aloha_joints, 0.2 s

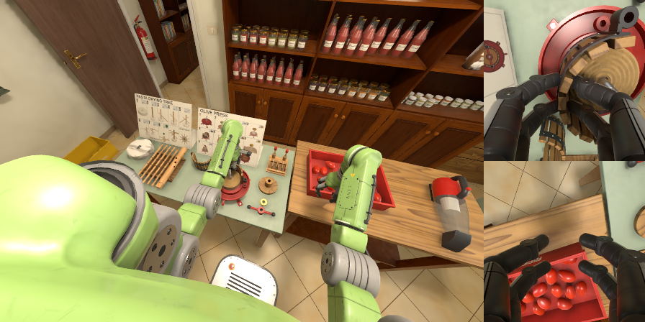R joints 0 -11 72 49 125 142 44, 516 -199 212, 1 0 -100, 17 99 0, 34, tips 18 -25 147, 18 25 147, -18 25 147, -18 -25 147. L joints 7 0 56 47 47 -130 44, 541 255 152, -2 0 -100, -100 -7 2, 3, tips 19 9 146, 18 -10 146, -18 -10 146, -18 9 146. Torso joints 820. Base. Head 22 54. Camera 103 28 858, 55 23 -81, 38 -93 0
[0.123, 0.002, 0.974, 0.813, 0.817, -2.266, 0.767, 0.03, 0.019, 0.009, 0.146, 0.018, -0.010, 0.146, -0.018, -0.010, 0.146, -0.018, 0.009, 0.146, 0.005, -0.192, 1.265, 0.851, 2.179, 2.471, 0.775, 0.27, 0.018, -0.025, 0.147, 0.018, 0.025, 0.147, -0.018, 0.025, 0.147, -0.018, -0.025, 0.147, 0.820, 0.000, 0.000, 0.000, 0.388, 0.934]

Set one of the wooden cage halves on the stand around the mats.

[0.123, 0.002, 0.975, 0.812, 0.819, -2.269, 0.768, 0.04, 0.019, 0.011, 0.146, 0.018, -0.011, 0.146, -0.018, -0.011, 0.147, -0.018, 0.010, 0.146, 0.005, -0.192, 1.265, 0.852, 2.179, 2.471, 0.775, 0.27, 0.018, -0.025, 0.147, 0.018, 0.026, 0.147, -0.018, 0.026, 0.147, -0.018, -0.026, 0.147, 0.820, 0.000, 0.000, 0.000, 0.388, 0.934]
